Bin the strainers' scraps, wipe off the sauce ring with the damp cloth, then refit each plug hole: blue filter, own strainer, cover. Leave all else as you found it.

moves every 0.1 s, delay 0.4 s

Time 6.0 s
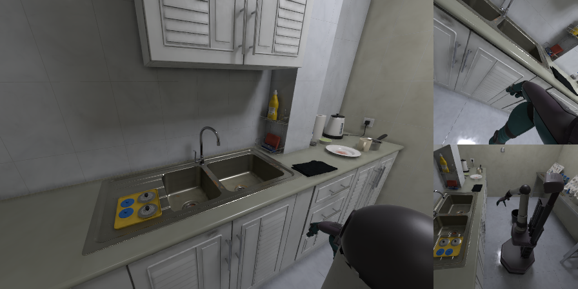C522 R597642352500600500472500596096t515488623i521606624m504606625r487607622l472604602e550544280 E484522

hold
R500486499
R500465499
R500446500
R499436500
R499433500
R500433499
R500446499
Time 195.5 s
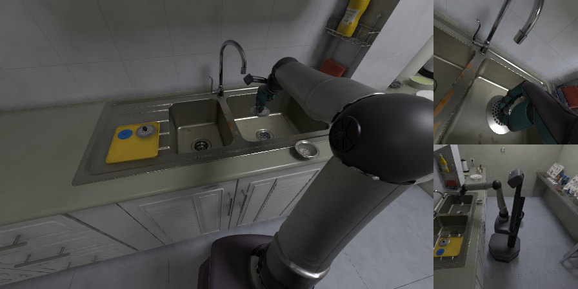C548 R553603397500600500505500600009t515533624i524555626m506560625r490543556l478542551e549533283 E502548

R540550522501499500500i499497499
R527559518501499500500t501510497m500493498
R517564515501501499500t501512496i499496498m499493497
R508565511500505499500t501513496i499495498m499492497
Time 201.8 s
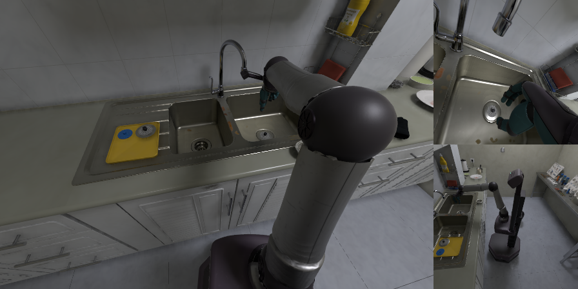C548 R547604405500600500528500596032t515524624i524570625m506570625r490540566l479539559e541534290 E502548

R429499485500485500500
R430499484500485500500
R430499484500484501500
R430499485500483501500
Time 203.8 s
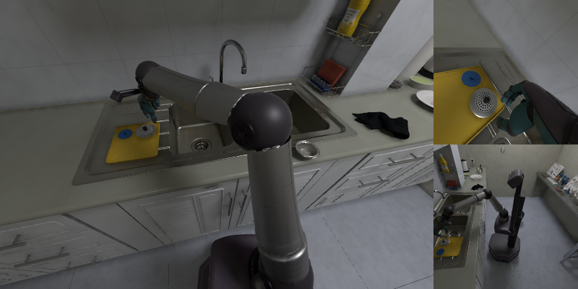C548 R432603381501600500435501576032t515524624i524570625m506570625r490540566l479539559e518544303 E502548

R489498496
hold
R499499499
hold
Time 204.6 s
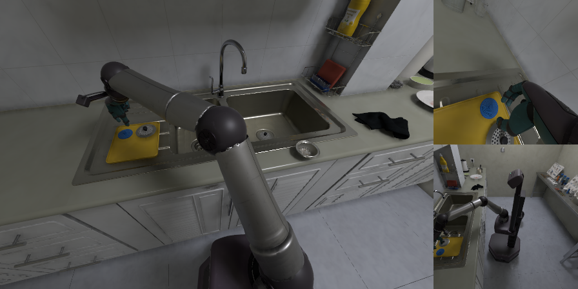C548 R408603376500600500423500564032t515524624i524570625m506570625r490540566l479539559e504554309 E502548

R502499499
hold
R502498498
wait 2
R501499499
hold
R500502499t500503500i500497500m500497500
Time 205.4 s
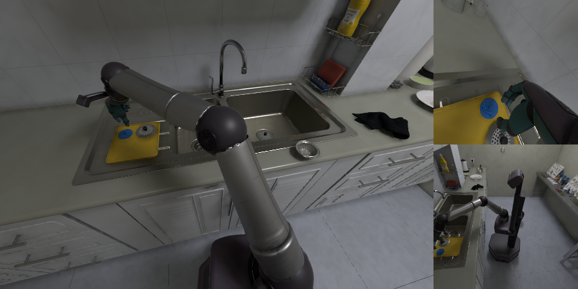C548 R409603376500600500423500564032t515524624i524570625m506570625r490540566l479539559e504554309 E502548

R491513497t501511498i499496500m500495499r500500499l500500499
R483526496t500503500i500497500m500497500r500500501l500500501
R483533495t501513497i499494499m500494498r500500499l500500499
R489532497t499497500i500501500m500501500r500500501l500500501
R496524498t499496501i500501501m500501501
R499517498
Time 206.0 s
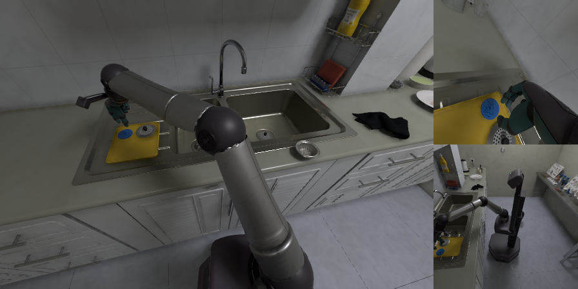C548 R406607376500600500423500564021t516530623i523567625m506566625r490540565l479539559e502555310 E502548

R500510499
hold
R501501499
Rt501500500
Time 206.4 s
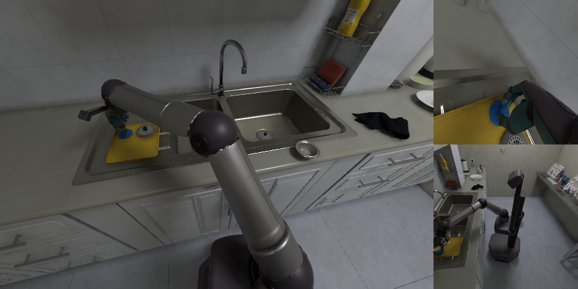C547 R401613375500600500423500563023t515529624i523567625m507566625r490540566l479539560e498555311 E502548

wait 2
Rt501505500i500494500m500494500
R501500499
Rt500505500i500493500m500494500
Rt500504500i500493499m500494499
Rt500504500i500493500m500494500
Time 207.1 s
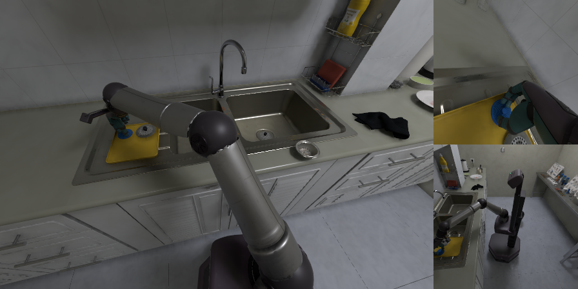C548 R403617375500600500423499564024t515527624i524566626m507566626r490540566l479539560e500558311 E502548

Rt500504500i500493500m500494500
R501495499t500505500i500494500m500500499
R502489498t500502499i500498499m500498499
R502480498t500507498i499497498m499496498r500500498l500500499
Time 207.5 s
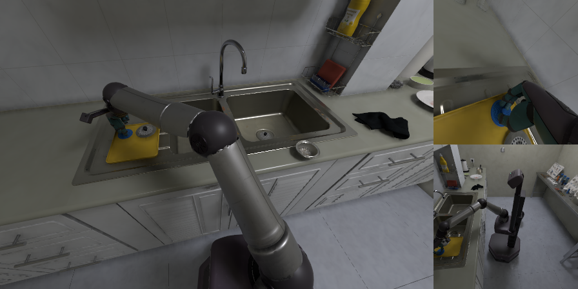C548 R403617375500600500423499564010t515533625i524557626m507558626r490540566l479539560e500558311 E502548

R503472497t501511496i499496498m499492497r500500497l501500497
R508467493t501513496i499496498m499492497
R512465489i499496499m500492497r500500497l501501497
R513472490t500507498i499498500m500494498r500500497l501500497
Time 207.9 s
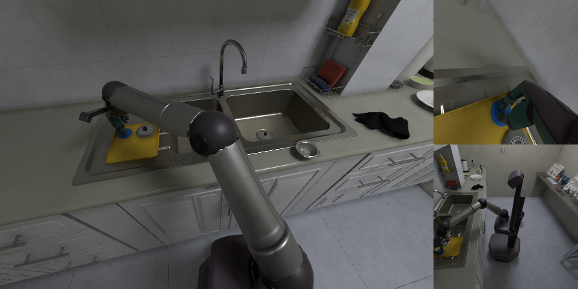C547 R401613375500600500423500563006t515534625i524552625m507558626r490540566l479539560e498555311 E502548

R509482493t499507498m500493497r500500497
R505492496r500500497l500500498
Rr500500497l500500498
hold
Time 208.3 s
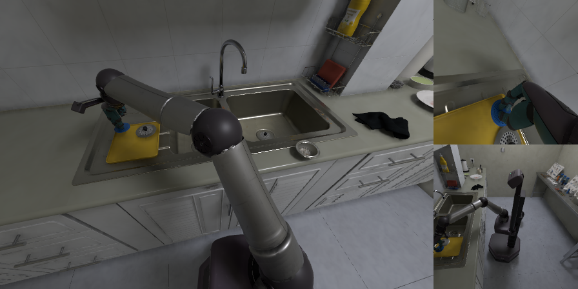C547 R404601373500600501423499563003t516536624i523551625m506557626r490540562l479540556e501551308 E502548

Ri500499499r500501498l500501498
hold
hold
R523499504500502500500r499501499l500501499e517491501
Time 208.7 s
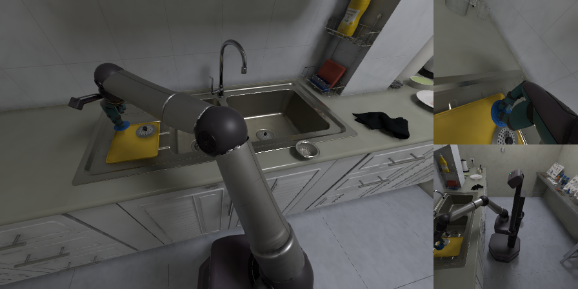C548 R407602372500600500423500564003t516536624i523551625m506557626r491540559l479539553e504552307 E502548

R544500509500505500500
R563500513500508500500
R567500513500509500500r500501499l500501499
R569500514500511500500
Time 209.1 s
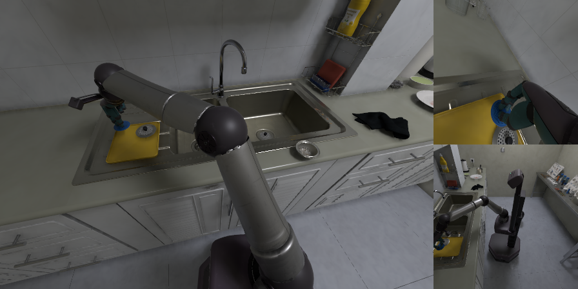C548 R408602372500600500423500564003t516536624i523551625m506557626r490541557l479541552e505552307 E502548

R569501515500512500500
R569501515499513500500
R569502514499513500500
R569504515500512500500
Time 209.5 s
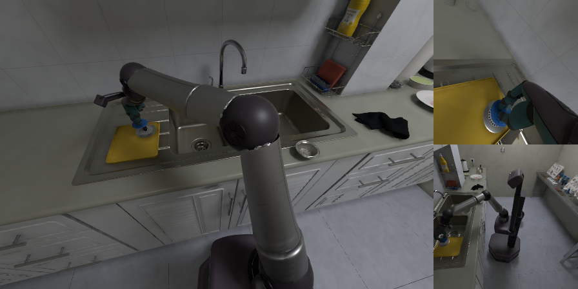C548 R429602377500600501430499571003t516536624i523551625m506557626r490542556l478542551e519543303 E502548

R568508515500512499500
R566515516500512499500t498508497i500501500r500501499
R562523517500512500500
R555534517500511500500
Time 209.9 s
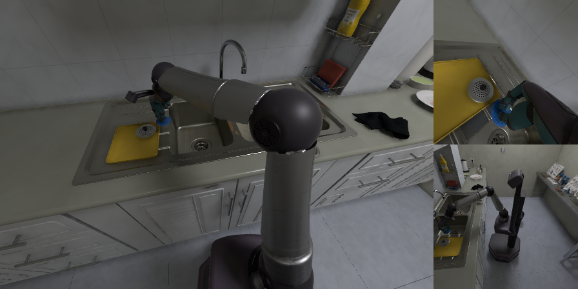C548 R451603382499600500441500581003t516536624i523551625m506557626r490542556l478542551e529538296 E502548

R546545517500510500500
R532555516500508500500
R520561515
R509565512500503500500t498509498i500498500m499492496
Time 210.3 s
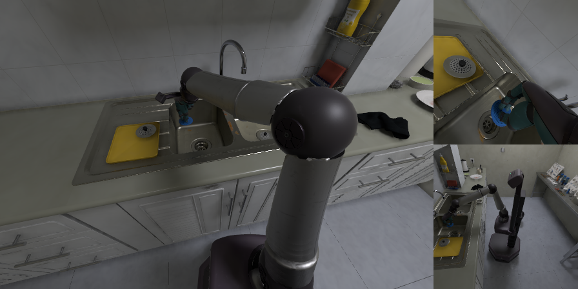C548 R472610388500600500452500588004t515536624i523552625m506557626r490543555l478542551e534536293 E502548

R503566511
R500566510t499510497m499491496
R499564510t499511496m500491495
R499556507t499512496
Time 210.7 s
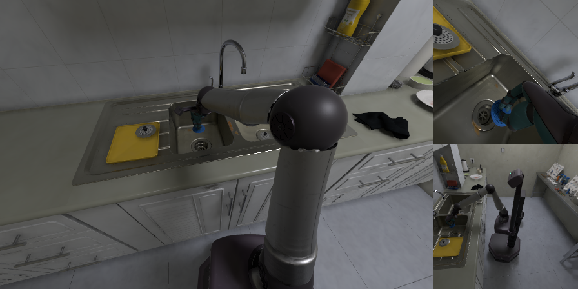C548 R480627393500600500459500591004t515536624i523552625m506557626r490543555l478542551e534538298 E502548

R499547505501501500500t499511496i499499499m500490495
R500539502
R501535501
R501533500
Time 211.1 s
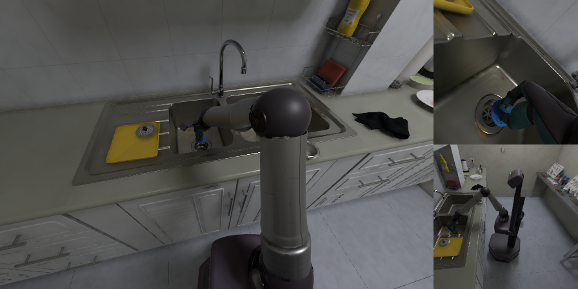C548 R480652397500600499459501591003t515536624i524551625m506557626r490543555l478542551e528547311 E502548

R501531499
R501526499
R500519499
R501511499
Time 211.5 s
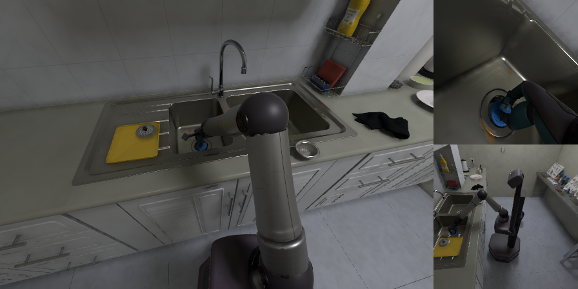C548 R480664398500600500460500592003t515536624i523551625m507557626r490543555l478542551e523552317 E502548

hold
hold
hold
hold
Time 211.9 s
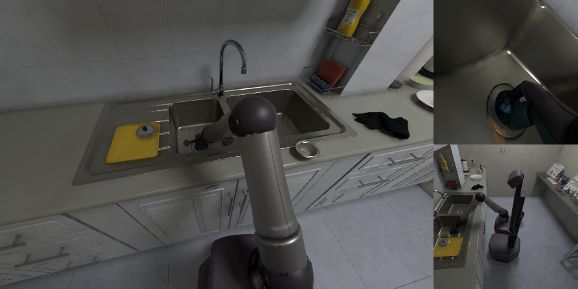C548 R480671398500600500460500592003t515536624i523551625m507557626r490543555l478542551e521555319 E502548

hold
R500500499t499505498i500499500m500495498
Rt500499500i500499500m500499500
Rt500498500i500502500m500502500
Rt500496500i500505500m500504499
Rt500491500i502515501m500509499r500499502l500499501
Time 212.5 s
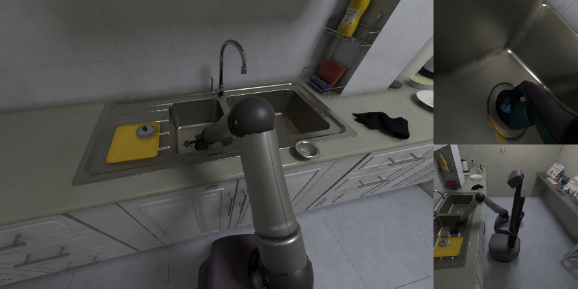C548 R480672398500600500460500592003t515536624i523551625m507557626r490543555l478542551e520556320 E502548

Rt500488500i501515500m500508499r500498506l501497503
Rt500486501i500510500m499508500r500499504l500499504
Rt500483502i499503500m499509501r500498504l500499503
Rt500481503i500499501m500511502r500499505l500499506
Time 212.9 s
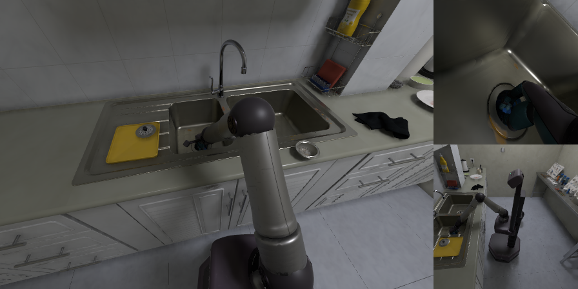C548 R479672398500600500460500592007t515536623i523555625m507561626r490543555l478542551e520556320 E502548

R502501498t500479503m500512502
Rt500477503i500499500m500513503r500501503
Rt500476503m500514503r500500502
R502498497t500475502m500516503
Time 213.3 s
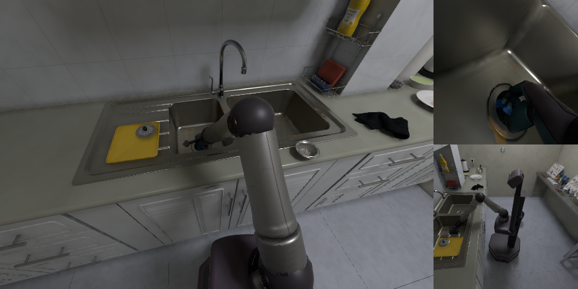C548 R479672398500600500460500592012t515536622i524567625m506560623r490540561l478540555e520556320 E502548

R502491497t500473502m500517504
R502481497t500472502m501517504
R502469497t500473501m501516503
R502459496
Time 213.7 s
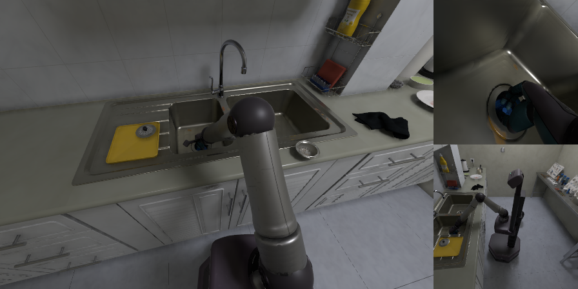C548 R479672398500600500460499592014t515534623i524565625m506560623r490540565l478539559e520556320 E502548

R502448494499502500500t500501501i500498500m500497499
R502438492t501527496i499492498m499484496r500501498l501501499
R502433492498501500500t503548487i498484494m499476492r500500497l501501497
R503431490498499500500t499504500i500503501m500496500r500500501l501500500
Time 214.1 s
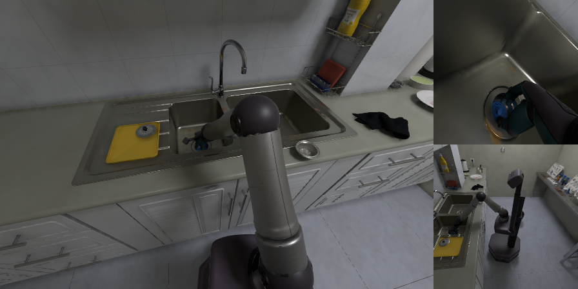C548 R479666398500600500460500592032t516523624i524566625m506574627r490540566l478539559e522553317 E502548

R504430489498498500500t500500501i500503501m500500501r500500501
R506430488498498500500t498483506i501509503m500507504r500500502l500500502
R510431487497499500500m500502501l500500501
R517434485497501500500
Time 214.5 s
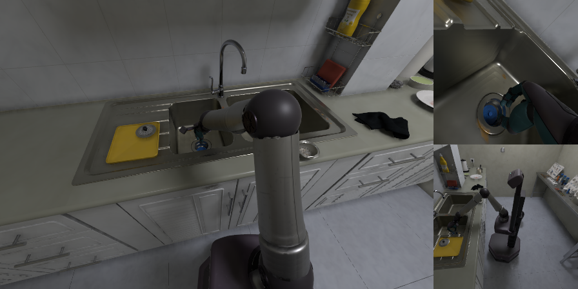C548 R480645396500600499462501592000t517545619i522555622m506559621r490540564l479540557e529543306 E502548

R528439483497503499500t500497500i500502500
R539447481497505499500
R549457479497508499500
R557469478497510500500
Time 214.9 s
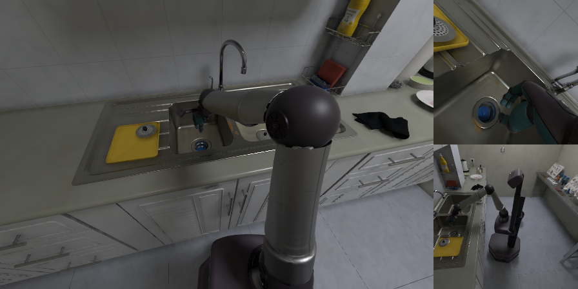C548 R481625393500600497460503592019t515531624i523564625m506565625r490540566l479539559e534538298 E502548

R562479479497512500500
R565487479497513499500
R567493480497513499500
R568497480498514499500
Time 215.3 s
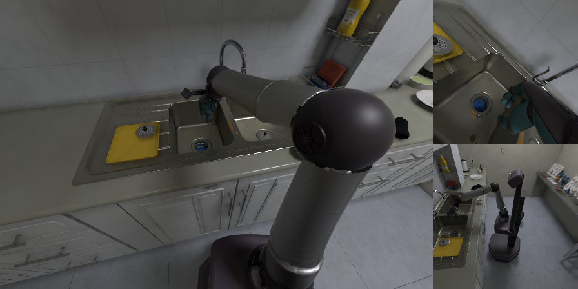C548 R495606386501600493466506594023t515528624i523566625m506565625r490540566l479539560e540532283 E502548

R569499479498515499500
R568500479498516500500
R568500480497517500500
R568500480497517500500
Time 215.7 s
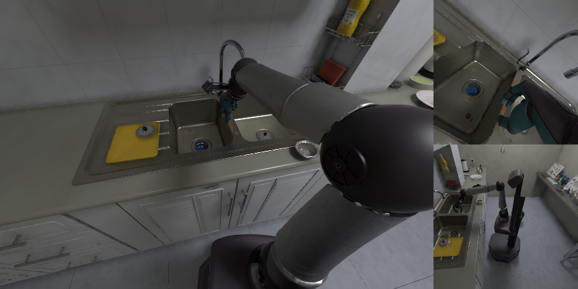C548 R511601379500600491479509597023t515528624i523566625m506565625r490540566l479539560e538530272 E502548

R569500480497518499500
R569500480498520499500
R568500480498523499500
R568500480498523499500
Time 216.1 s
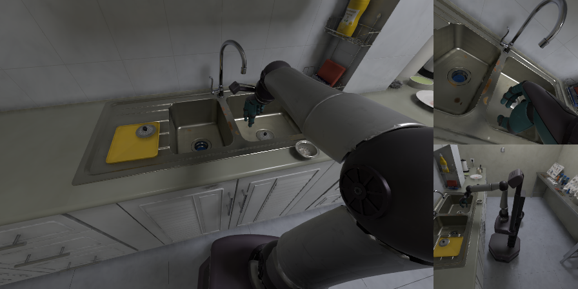C548 R533601372498599489497511599023t515528624i523566625m506565625r490540566l479539560e538529264 E502548

R568501480498521500500
R567501480497518500500
R565501481497515500500
R553500484498510499500
